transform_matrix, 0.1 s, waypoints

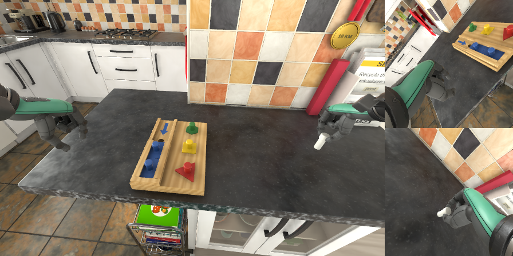R 463 -444 90, 1 0 -100, 100 2 1, 7, tips 15 32 124, 16 63 125, 6 44 67, -10 41 59, -21 40 54. L 448 253 137, 1 0 -100, -88 48 -1, 16, tips 15 -25 125, 15 -68 125, 7 -43 74, -10 -40 66, -21 -39 59. Base. Camera 140 -8 414, 77 -7 -64, -9 -100 1
right matrix: -0.015 1.000 0.006 0.463 1.000 0.015 -0.002 -0.444 -0.003 0.006 -1.000 0.090; gripper: 0.007; thumb: 0.015 0.032 0.124; index: 0.016 0.063 0.125; middle: 0.006 0.044 0.067; ring: -0.010 0.041 0.059; little: -0.021 0.040 0.054
left matrix: -0.478 -0.878 0.011 0.448 -0.878 0.478 0.002 0.253 -0.007 -0.009 -1.000 0.137; gripper: 0.016; thumb: 0.015 -0.025 0.125; index: 0.015 -0.068 0.125; middle: 0.007 -0.043 0.074; ring: -0.010 -0.040 0.066; little: -0.021 -0.039 0.059
base: 0.000 0.000 0.000

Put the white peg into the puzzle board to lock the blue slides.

right matrix: -0.003 1.000 0.003 0.481 1.000 0.003 -0.003 -0.320 -0.003 0.003 -1.000 0.110; gripper: 0.000; thumb: 0.017 0.046 0.119; index: 0.017 0.048 0.120; middle: 0.006 0.045 0.063; ring: -0.011 0.042 0.056; little: -0.022 0.042 0.050
left matrix: -0.478 -0.878 0.026 0.448 -0.878 0.478 0.001 0.254 -0.013 -0.022 -1.000 0.137; gripper: 0.015; index: 0.016 -0.067 0.125; middle: 0.007 -0.044 0.073; ring: -0.010 -0.040 0.065
base: 0.000 0.000 -0.001
